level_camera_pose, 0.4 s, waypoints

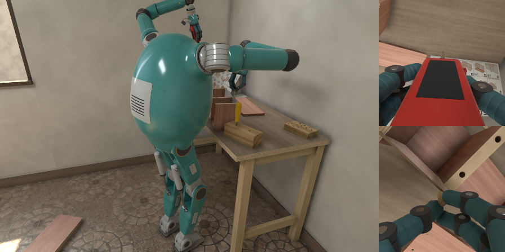R 271 353 1320, -15 99 2, -80 -13 59, 0, tips 0 -7 145, 12 8 146, -12 1 144. L 47 95 1672, 22 95 22, -46 -10 88, 35, tips 0 26 144, 12 -26 146, -12 -26 146. Base. Camera 1325, 0 41 91, 100 -1 0
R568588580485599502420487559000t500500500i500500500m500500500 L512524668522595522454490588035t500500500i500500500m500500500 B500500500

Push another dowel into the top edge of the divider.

R546588581486599499410487543000t500510495i500484492m500495498 L512523668522595522454490588020t500457476i500539481m500539481
